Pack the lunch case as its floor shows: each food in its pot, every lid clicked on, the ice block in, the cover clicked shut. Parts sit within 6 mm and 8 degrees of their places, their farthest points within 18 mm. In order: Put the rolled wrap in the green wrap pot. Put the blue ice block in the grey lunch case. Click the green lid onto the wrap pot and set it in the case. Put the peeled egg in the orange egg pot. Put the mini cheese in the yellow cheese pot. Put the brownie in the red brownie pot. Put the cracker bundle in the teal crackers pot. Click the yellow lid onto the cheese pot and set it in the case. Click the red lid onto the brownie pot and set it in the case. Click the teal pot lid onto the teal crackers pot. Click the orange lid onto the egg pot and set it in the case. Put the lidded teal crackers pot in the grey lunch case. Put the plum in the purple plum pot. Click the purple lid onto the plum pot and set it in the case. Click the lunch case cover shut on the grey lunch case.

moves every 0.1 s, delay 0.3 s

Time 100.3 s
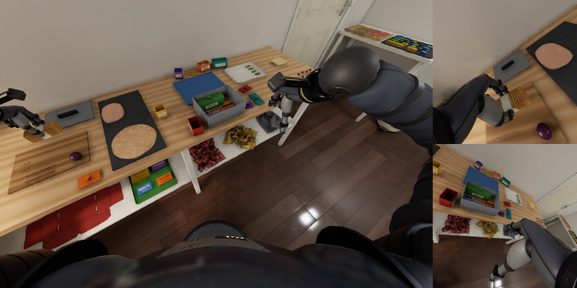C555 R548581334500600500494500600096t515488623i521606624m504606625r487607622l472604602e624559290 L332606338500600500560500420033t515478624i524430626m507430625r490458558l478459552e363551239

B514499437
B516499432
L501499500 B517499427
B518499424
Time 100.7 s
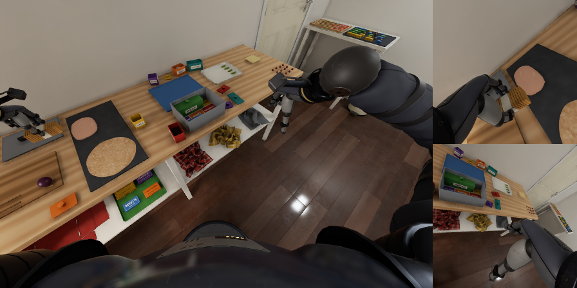C555 R549581334500600500494500600096t515488623i521606624m504606625r487607622l472604602e624559289 L333606338500600500560500420033t515478624i524430626m507430625r490458558l478459552e363551240

B518499422
L501499500 B518499420
R501500499 B518498419
B518498420
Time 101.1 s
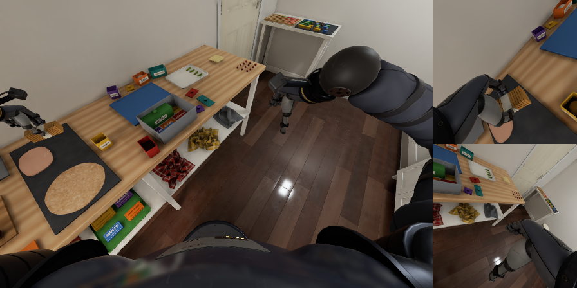C555 R549581334500600500494500600096t515488623i521606624m504606625r487607622l472604602e624559289 L333606338500600500560500420033t515478624i524430626m507430625r490458558l478459552e363551240

B518498423
B517499426
B517499428
B516499431
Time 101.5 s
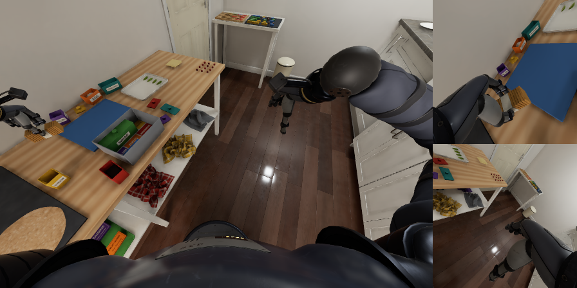C555 R549581334500600500494500600096t515488623i521606624m504606625r487607622l472604602e624559289 L333606338500600500560500420033t515478624i524430626m507430625r490458558l478459552e363551240

B514499436
B513499442
L500499498 B512499449
B510499456
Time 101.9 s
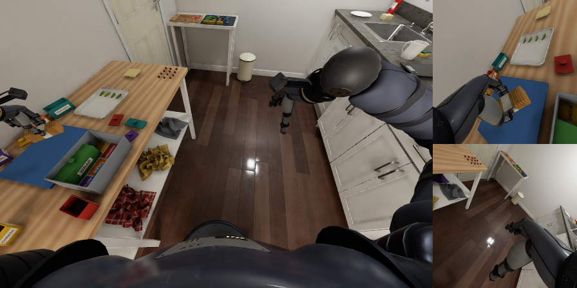C555 R549581334500600500494500600096t515488623i521606624m504606625r487607622l472604602e624559289 L333606338500600500560500420033t515478624i524430626m507430625r490458558l478459552e363551240

B508499464
R499499499 L499499498 B507499471
B505499480
R499500500 B502499488
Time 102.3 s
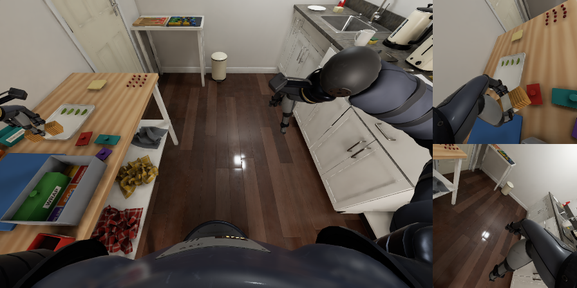C555 R549581334500600500494500600096t515488623i521606624m504606625r487607622l472604602e624559289 L333606338500600500560500420033t515478624i524430626m507430625r490458558l478459552e363551239

L499500498 B502499497
B506499506
B514500516
B524500527
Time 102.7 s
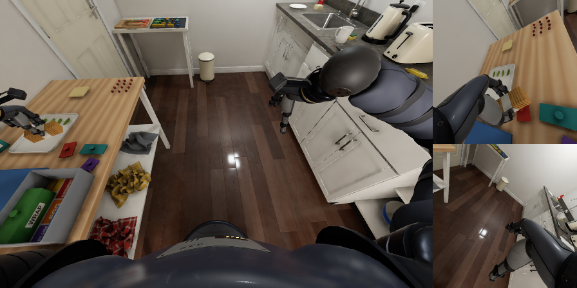C555 R548581334500600500494500600096t515488623i521606624m504606625r487607622l472604602e624559289 L333605338500600500560500420033t515478624i524430626m507430625r490458558l478459552e363551239

R499502504 L499502503 B533501538
R498501504 B540501548
L498501500 B547502555
L498500499 B554503561
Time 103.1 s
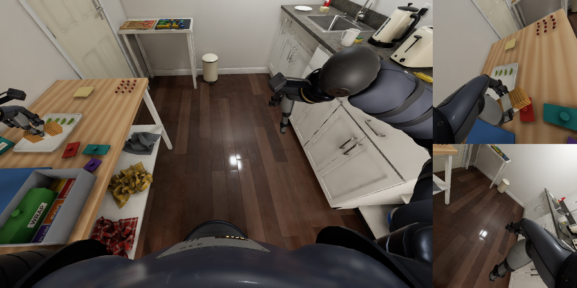C555 R548581334500600501494499600096t515488623i521606624m504606625r487607622l472604602e624560290 L332605338500600500560500420033t515478624i524430626m507430625r490458558l478459552e363551240

R499500501 B559504567
B563504570
L499501501 B566505573
L499501500 B568505575
